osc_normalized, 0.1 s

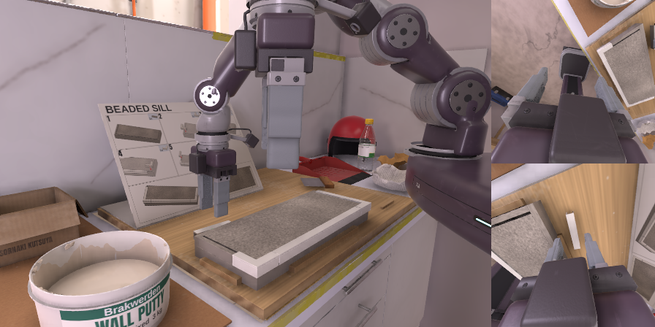R 505 -203 82, 0 -1 -100, 64 -77 0, 44. L 406 83 256, 0 0 -100, 0 -100 0, 94. Base. Camera 440 421 312, 0 -98 -22, -100 0 1

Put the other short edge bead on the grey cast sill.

[-0.005, -0.003, 0.003, 0.010, -0.003, 0.015, 0.07, 0.000, 0.000, 0.000, 0.000, 0.000, 0.000, -1.00, 0.000, 0.000, 0.000]
